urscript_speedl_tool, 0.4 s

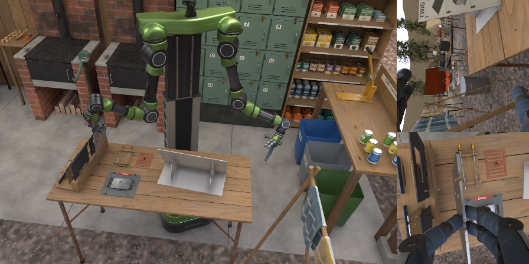R -542 1222 1470, 16 98 15, 98 -13 -16, 0, tips 0 -7 144, 12 7 146, -12 7 147. L 507 1405 1511, -60 24 -77, 15 97 20, 126, tips 0 75 145, 12 -74 147, -12 -74 147. Base. Camera 1565, 3 64 77, 100 -4 0

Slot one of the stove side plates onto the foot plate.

speedl(in_tool([-0.110, 0.159, 0.137, 0.00, 0.01, -0.02]), a=5) # right
rq_move(255) # right
set_thumb([0.000, 0.000, 0.000]) # right
set_index([0.000, 0.000, 0.000]) # right
set_middle([0.000, 0.000, 0.000]) # right
speedl(in_tool([0.000, 0.000, -0.001, 0.00, 0.00, 0.00]), a=5) # left
rq_move(0) # left
set_thumb([0.000, 0.000, 0.000]) # left
set_index([0.000, 0.000, 0.000]) # left
set_middle([0.000, 0.000, 0.000]) # left
set_base([0.000, 0.000, 0.000])
